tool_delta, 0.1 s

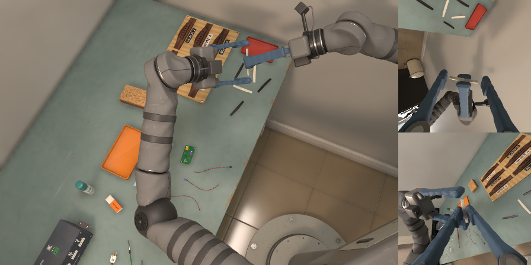R 78 786 505, -89 46 4, 40 73 55, 7. L 58 785 503, 75 53 41, -4 -58 81, 82. Camera 1071, -7 93 36, 100 8 0

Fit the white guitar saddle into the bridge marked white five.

R501499499477500505499 L498501498500523501500
